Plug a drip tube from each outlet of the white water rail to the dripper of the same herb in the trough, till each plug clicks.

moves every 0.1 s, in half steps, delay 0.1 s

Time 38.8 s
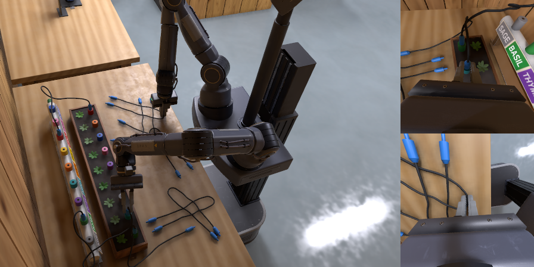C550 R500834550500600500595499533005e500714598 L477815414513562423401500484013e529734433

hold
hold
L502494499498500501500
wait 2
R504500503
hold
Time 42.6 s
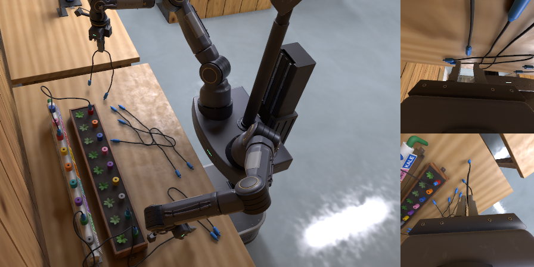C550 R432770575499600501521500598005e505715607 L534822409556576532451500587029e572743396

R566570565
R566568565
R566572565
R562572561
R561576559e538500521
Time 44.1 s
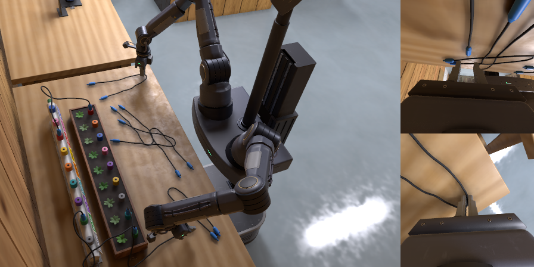C550 R471832614500600500519500598005e528721628 L534822409556576531451500587029e571743396

hold
hold
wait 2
R500498500
hold
hold
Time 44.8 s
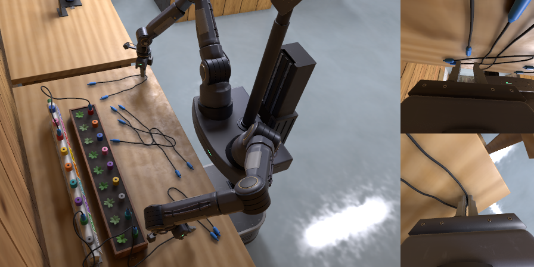C550 R471833614499600501519500598005e527721628 L534822409556576531451500587029e571743396

hold
L503518501500496500500e505518493
L502536504500492500500
L501540502
L501534502
L503524501
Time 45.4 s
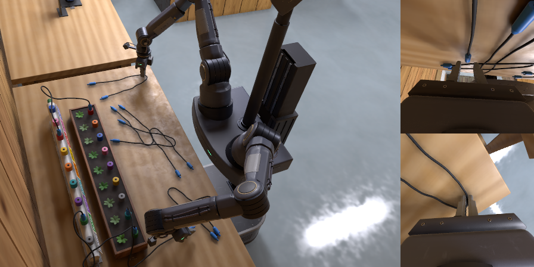C550 R471833614500600501519500598005e527721628 L534828409555576533448500585029e571748395

L502514499
L502508499
hold
L503500501501500502471
hold
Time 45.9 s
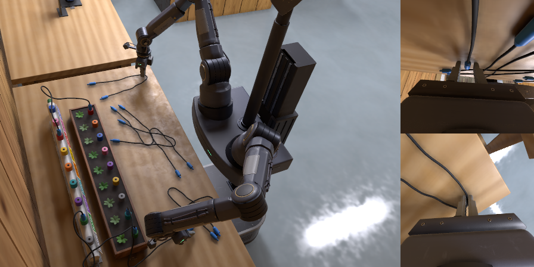C550 R471833614499600501519500598005e527721628 L534832409555576533448500585029e570750394

hold
hold
L499500503500500500500
L501500502
hold
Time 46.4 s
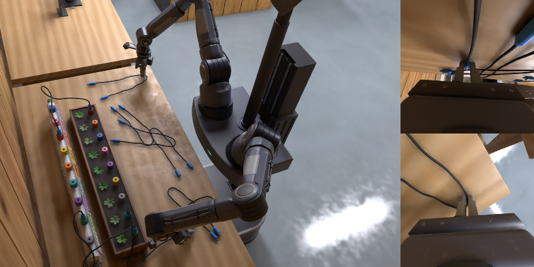C550 R471833614499600501519500598005e527721628 L534832409555576534448500585013e570750394

hold
R501498502500500500517 L499478503497500504500
L493452504494500510500
R503498501 L478430504485500523500
R502496499 L462420508477500538500
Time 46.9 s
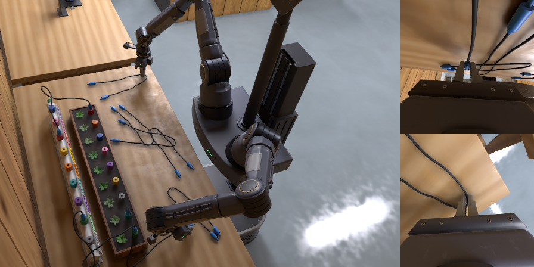C550 R471833614500600501519499598005e527721628 L532825410550581530448500585013e572745395

L438412515470500551500
R500492500 L420410518465500560500e547412541
R498476496498502501500 L403414522464500563500e537428542
R496460491497510504500 L393422522466502562500
R490460485495528507500e516476487 L386432523467502559500
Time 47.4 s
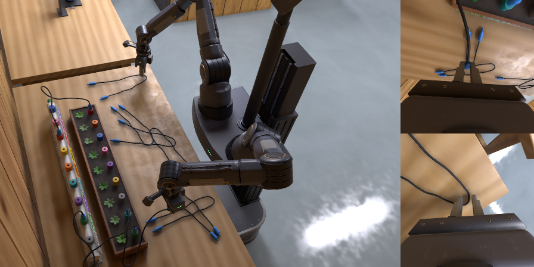C550 R471829614499600500521500598022e528720627 L511802414503600502448500586013e584722405

R482464478489548510500 L378438525467502559500
R474466471485560510500 L378448525468504556500
R466466459481566512504 L374454525466504557500e457488522
R461468453479568511500 L372460526466504557500e441502516
R458472447478568509506 L372466526471504553500e423516512
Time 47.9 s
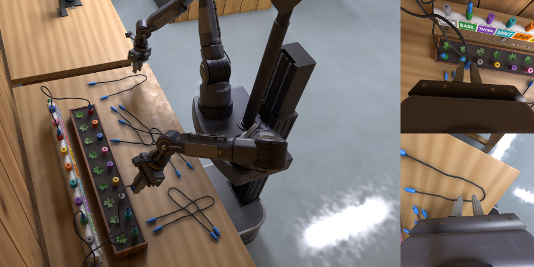C550 R463820605487599491565515574022e531713622 L477787422451583474452499588013e578713413

R453476443475566508500 L375474527477504538500e410530507
R452478439472566507500 L374482525486504525500e401544507
R449482438470566504500 L376494524493504513500e397552514
R450486440468564503500e475512499 L383506521497504504500e401556521
R451490442467564501500e476522510 L400520519498504501500e413556523
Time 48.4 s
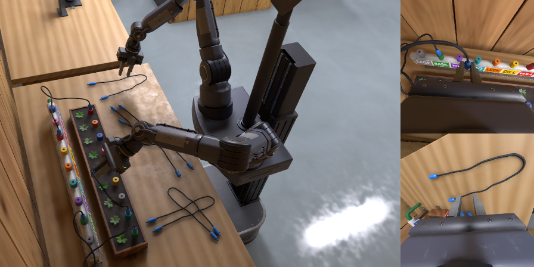C550 R449814589472594479594531516028e526711618 L443782430430563466456499590013e554722416

R453492441464564500500e472522507 L420530515498504501500
R456498444462560499500e469520505 L450536507498504501500
R459504449461560497500e466522504 L476538501
R465510457459558494500e468528507 L492524497
R471516461456558493500e469526505 L499510498
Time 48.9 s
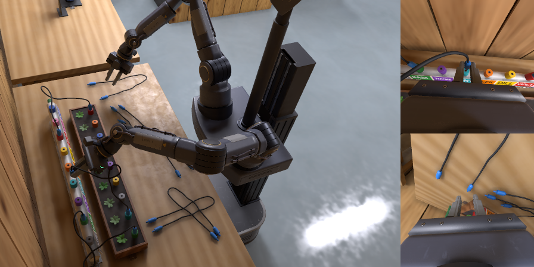C550 R436814575457585468584524451028e519716619 L427790434429562468459500591013e538733421

R479520472462550495500e474522502
R486520480468540494500e477522503
R495524489478524496500e479520504
R497524495488512499500e481518503
R501516497e487512500
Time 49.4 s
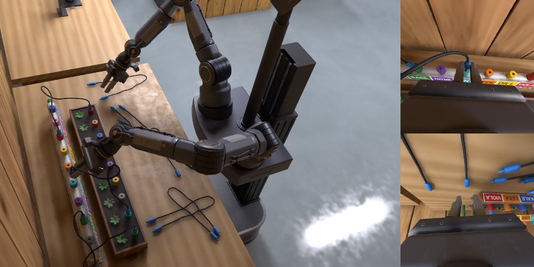C550 R431821569449577461561500420028e512722620 L426791433429563468459500591013e538734421

Re495504498
L504498498
hold
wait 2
R501516497500502500500 L501510497
R500532496 L500522496499500503500
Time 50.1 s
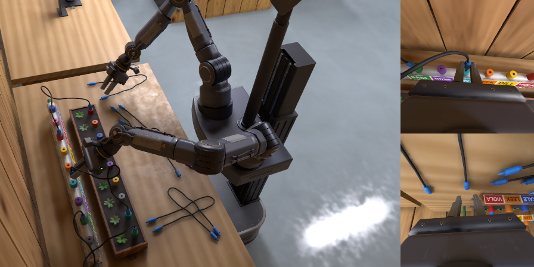C550 R431822569448576461560500420028e510724621 L426791433429563468459500591013e538734421

R500538496 L501526497
R502532499 L504522498
R502524499 L504520500
R502514499 L504522500501500497500
R502506499 L504530500502500495500
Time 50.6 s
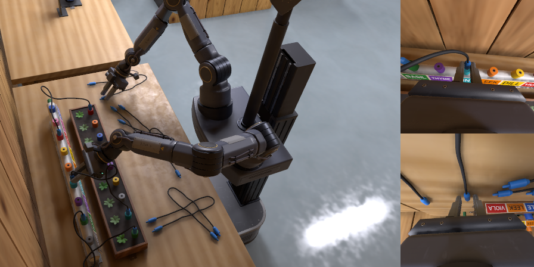C550 R431831568448576462559500419028e505728620 L426797433428561468459500591013e536736421

R502502499502500499473 L506540499504500491500
L507546501506500490500
L507554501505500488500e490530494
Le491526496
hold
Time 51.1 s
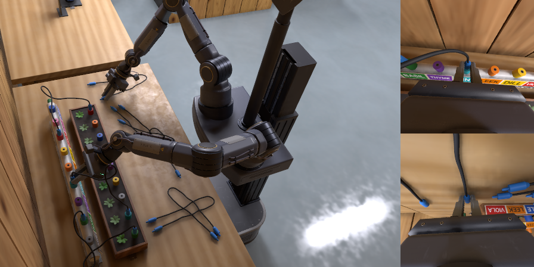C550 R431832568448577462559500419014e504729619 L426799433428562468459500591013e535738421

L507532501504500491500
L504518500502500495500
L504504500501500497500
L504494498500500500500
L502492499
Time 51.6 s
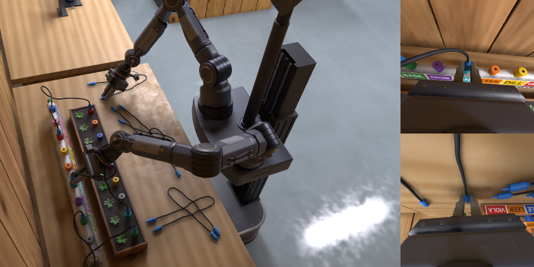C550 R431832568448577462559500419013e504729620 L426799433428562468459500591013e536738421

hold
hold
R502478499502500499500 L502496499500500500516
R503454496505500493500 L502498499
R503436487516500479500 L504498498
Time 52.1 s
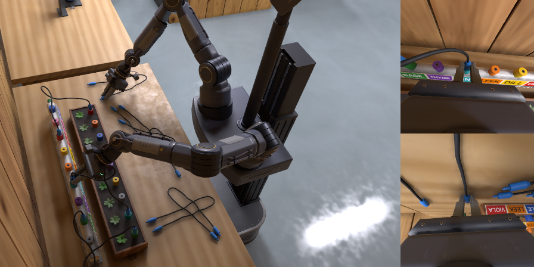C550 R430831568449577463559500419013e505727619 L426799433429563468459500591013e536737421

R503432479527500464500e493426410 L504498500
R500428469538498454500e481444404 L506496499
R501430466546498453500e464470406 L510494502
R503442461554492460500e450494409 L520484508
R503450456562482467500 L534472514
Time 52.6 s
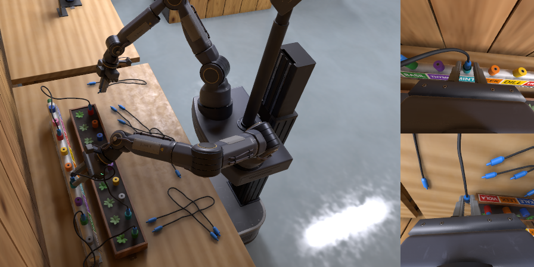C550 R430813562478597486560502420013e502712598 L427799433429562468459500591029e536737421

R501456453561476470500 L548458521e532466493
R501460448558472469500 L563446527502500499500e541456493
R503466447557468467500 L577440529511494495500e551446495
R503472447555466466500 L589444527523486488494e559446497
R502478445550464461500 L606464525536476482500e562454494
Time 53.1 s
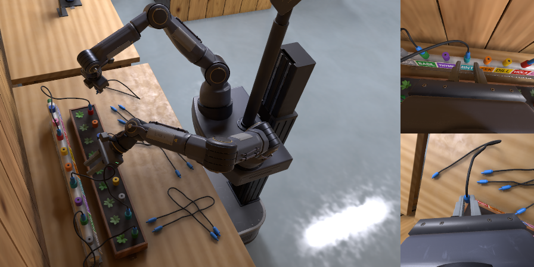C550 R430801549506592538580518443013e486719570 L441787439430564469457497590029e547725419

R503484443546460459500e475572365 L619488523542468477490e563464491
R503488436542454463500e494564371 L623514517543464474500e556474487
R503492429534448470500e506552396 L619534514540464473500e551484486
R502504428520440481500 L615548514535464476500e543490487
R502516432506434495500 L607558513530466476500e536496487
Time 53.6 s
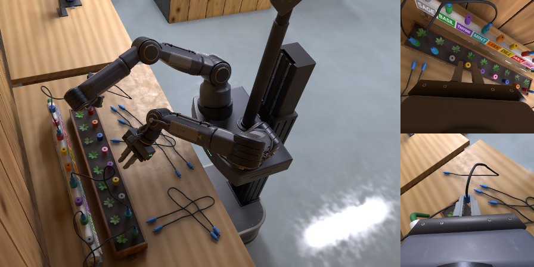C550 R430797532509565575599503486013e481735538 L472786444453586479431480570019e564715416

R502526445500438500500 L606566514528466475500e527502487
R501532462500446500500 L603574513527464473497e517508485
R499534480499464498500 L591580512524464472500e504518482
R500532491497478499500 L584582512521464471500e494526479
R501522497498490501500 L568578511518464473500e483532479
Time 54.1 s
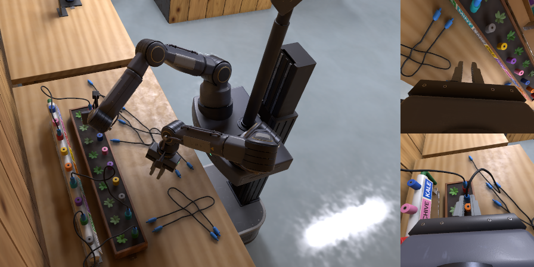C550 R430804518472563573593500536013e485730533 L500805446480598491409485538019e571716413

L551570508514468475500e474536479
L532558506509478482500e474534484
L515540504503490492500e479526490
L508522503501496497500
hold
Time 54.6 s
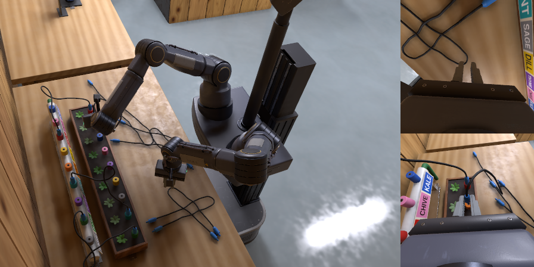C550 R429807518468563571591500541013e485730533 L512823448500600500401500513016e566724408

hold
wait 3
R502500504 L499498503
hold
hold
R501498502
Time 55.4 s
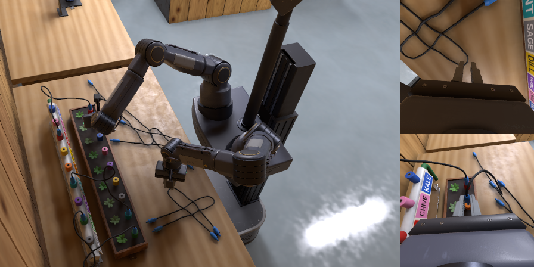C550 R430807518469563571591500540013e485730534 L512823448500600500401500513016e565724408

hold
L501502502
R502508504 L501518502
R502520504 L499536503500498500500
R502524504 L500540504
R503520501 L501534502
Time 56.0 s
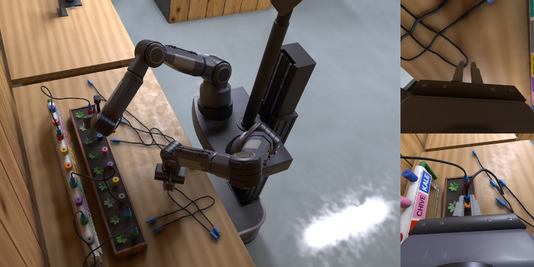C550 R429810518469563571591500540013e484731533 L512829448501600500401501512016e563727407

R503520501 L501524502
R503522501499498498500 L501514502
R502530499496498497500
R504538498493500495500 L501502502500500500490
R504546498490500494500
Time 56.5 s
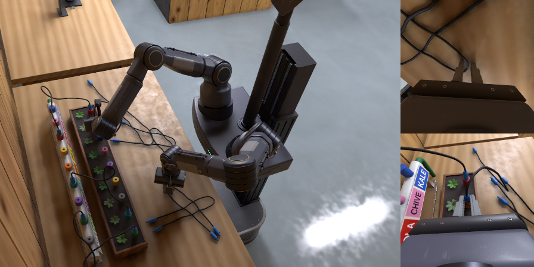C550 R430813518468562571591500541013e484734532 L512834448500600500401500512016e560730407

R504550498487500493500
R504546498
hold
R504534500493498495500
R503520501497498495500
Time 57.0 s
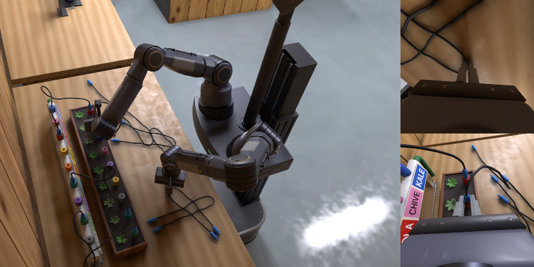C550 R430815518469563571592501540013e483735532 L512834448500600500401500512005e560730407

R501508502498498496500
R502500504499498498500
R502498504
hold
R501496502500500500500
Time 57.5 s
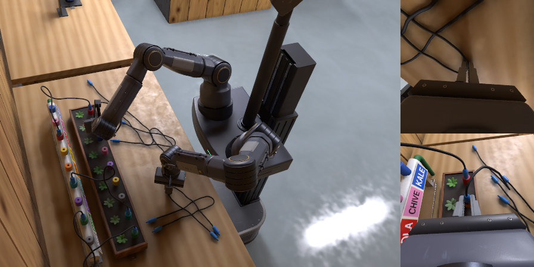C550 R430815518469564571591500541013e483735532 L512834448501600500401501512004e560730407

hold
hold
R501498502500500500516 L502480499
L504458496
R503498501500498500500 L508434494
L512418492e551456508
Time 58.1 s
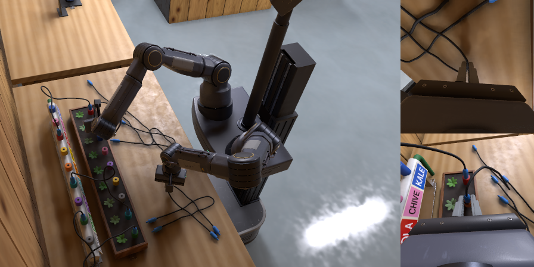C550 R429815518469564570591500541023e483734532 L512828448500600500401500512004e563727407

R504496498 L518404487e564452512
R504492496 L525396479e576444522
R509476487 L536396469e589440531
R512462483502496495500 L546404459e596444539
R510464493508480480500 L558414446
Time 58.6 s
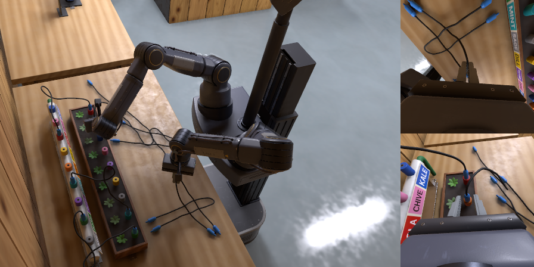C550 R431811516468564570591499542029e484733532 L519801441500600500401500512004e582712413

R502472508512466467500 L563426442
R496480522515458459500 L562432440
R494484532518454455500 L564434441
R491488540519454457500 L559436448
R488490547517454458500 L551432454e480448651
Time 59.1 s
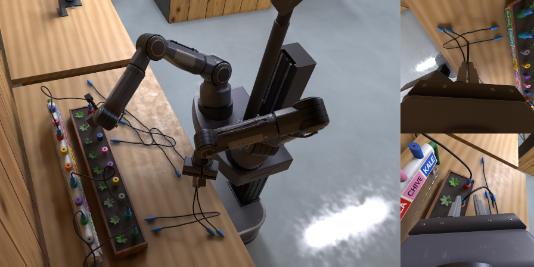C550 R430804520467566567565464567029e485727538 L535781425500600500401500512004e606695437

R485492555519452457500 L540418464
R482492572522450455500 L529400477
R477496592525450456500 L512392496e496494547
R476506590522448455500 L484400526e496498524
R476506581524444454500 L460420549
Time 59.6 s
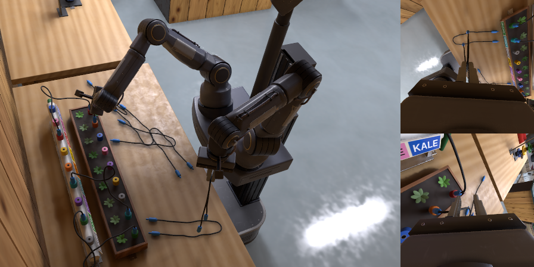C550 R426804537464569563506435576029e485721553 L541756419500600500401500512004e602687467

R476506581524444454500 L442452567e496500484
R477508583524444454500 L430482580e483498484
R476510586523444457500 L427506586e463496507
R476512586523442457500 L428526583e445496537
R477514583523442457500 L432548579e437500554
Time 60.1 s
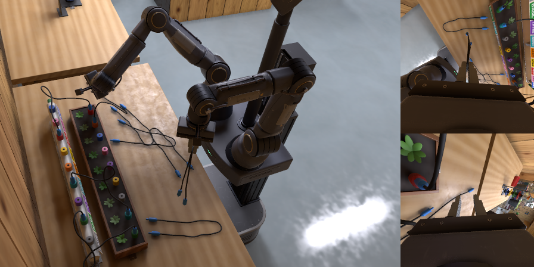C550 R419806560462572558443432546029e486718569 L524748439501600500401501512004e598686467

R480516575524442459500 L441568565e437504554
R480518571525440461500 L449584555
R482520567527440460500 L451592549
R484520562527440460500 L448588553
R487522554526440462500 L444582557
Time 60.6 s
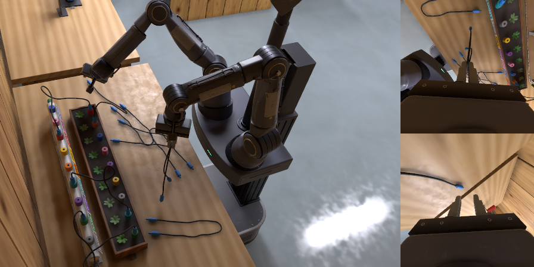C550 R413812580460574553410458490029e488719581 L508769455501600500401501512004e580688481

R488524547526440462500 L437574563
R493524535525444465500 L435570562
R495522525523450470500 L436572564
R497522517518462478500 L437572563e429546549
R500524509511478486500 L440576559e429560564
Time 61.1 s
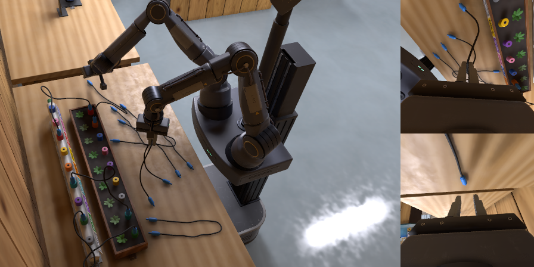C550 R410819591458576549421495439029e488721588 L491790473501600500401501512004e560696494

R502522504504490494500 L445582555e434566560
L449586550e438564542
L453592544e441564530
R502496499 L457598539
L464596536
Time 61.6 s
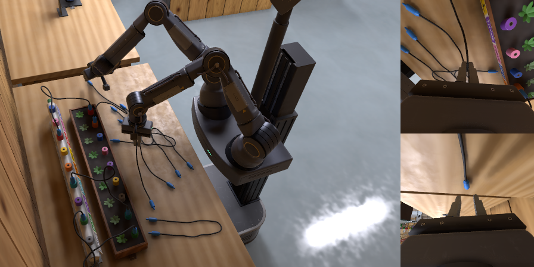C550 R410823592458577548425500433029e486724588 L476814488501600500401501512004e542713507

L471580528
L478566522
L483548515
L489530510
L497510504
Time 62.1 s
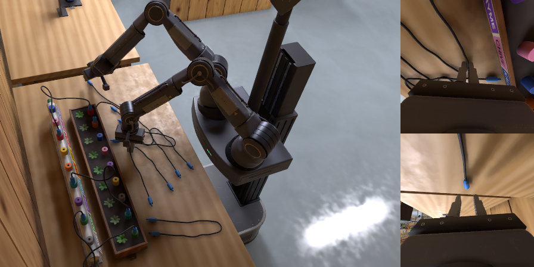C550 R410823592458577548425500434029e486724588 L469833495501600500401501512004e532728511

hold
L502498499
hold
hold
L504498498
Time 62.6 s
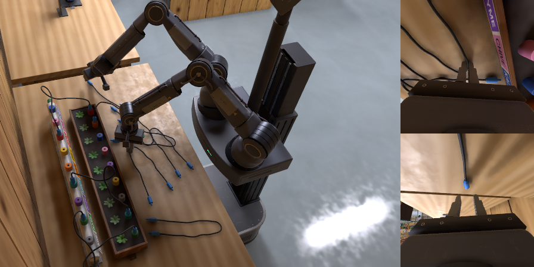C550 R410822592458577548425500434029e486724588 L469833495500600500401500512004e531730511

R503498496 L504498496
hold
hold
hold
R505514497501498502500
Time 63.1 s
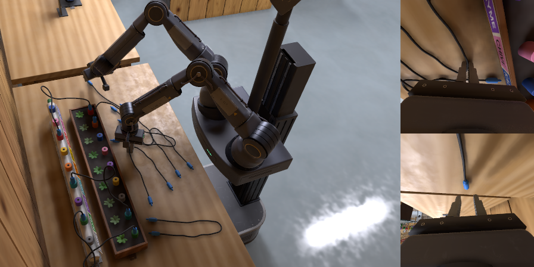C550 R410823591458577548425500434029e486724588 L469833495500600500401500512004e531729511

R505532497
R504538498
R502532499
R504524498
R504514500
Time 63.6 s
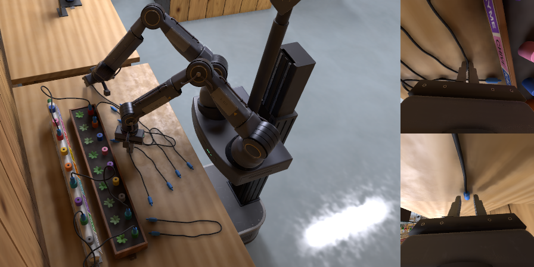C550 R410831591457577548426500433029e483728587 L469833495500600500401500512004e531729511

R503504501
hold
R502498499500498500471
hold
hold
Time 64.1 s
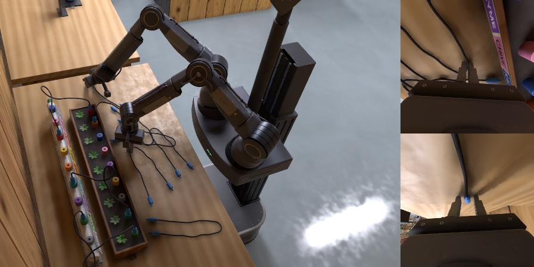C550 R410832591456577547426500432029e483729587 L469833495500600500401500512004e531729511

hold
hold
hold
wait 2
R502476495497500499500 L502498499500500500517
R503450487493500495500
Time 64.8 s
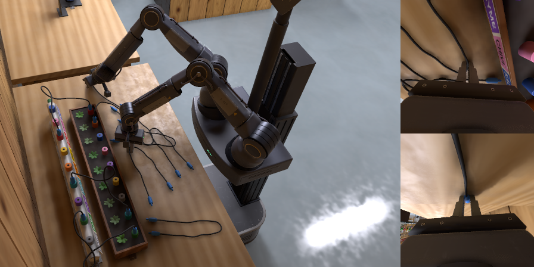C550 R410832591456577547426500432014e483729587 L469833495500600500401500512004e531729511

R505430470482502482500
R505422453471502470500 L504496498
R505420426459500462500
R509420406452500462500 L502492499
R511422389446504464500 L507474496
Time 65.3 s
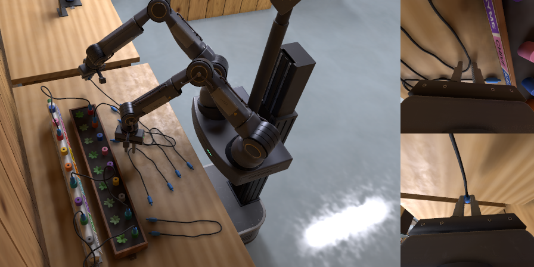C550 R411815581474592529426500433014e489722591 L469833495500600500401501512021e531729511

R513430379444510468500 L515454490
R511440376445514471500 L530440480
R511444371447514475500 L545432469
R511450367449516474500e463558489 L559426457
R512456369453518472500e456576488 L570424452500500500504
